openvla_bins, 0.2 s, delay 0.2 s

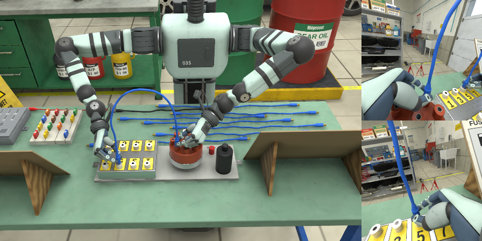R -215 129 1076, 75 66 2, -50 59 -64, 3, tips 13 29 104, 15 49 106, 6 38 53, -8 36 47. L -8 71 1063, -82 45 35, 1 -60 80, 3, tips 14 -28 103, 13 -50 105, 6 -38 52, -9 -36 47. Base. Camera 856, -2 -78 -63

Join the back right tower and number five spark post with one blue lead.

128 128 128 129 128 128 0 128 128 128 128 128 128 128 128 128 128 128 128 128 128 128 128 128 128 0 128 128 128 128 128 128 128 128 128 128 128 128 128 128 128
